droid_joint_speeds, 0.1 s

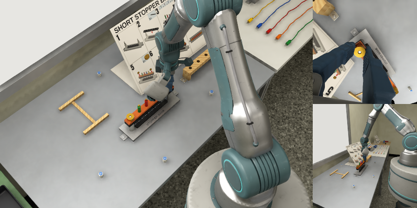R joints 17 40 113 -1 27 -59, 506 -144 99, -1 0 -100, -68 73 0, 25. Torso joints 276. Camera -98 416 1187, 43 -36 -82, -64 -77 0

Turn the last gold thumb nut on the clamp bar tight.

[-0.04, 0.02, -0.06, -0.03, 0.01, 2.24, 0.84, 0.000]
